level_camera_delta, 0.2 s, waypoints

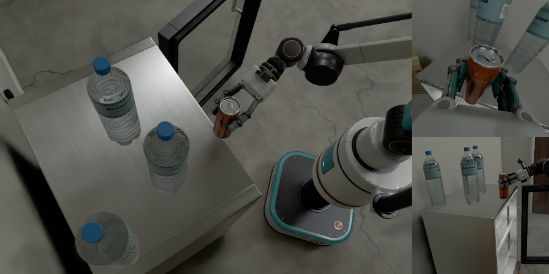R 124 849 424, -68 34 -65, -69 -1 72, 58. Camera 1995, 7 92 39, 100 -8 0

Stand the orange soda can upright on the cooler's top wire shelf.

R498501556500508499492
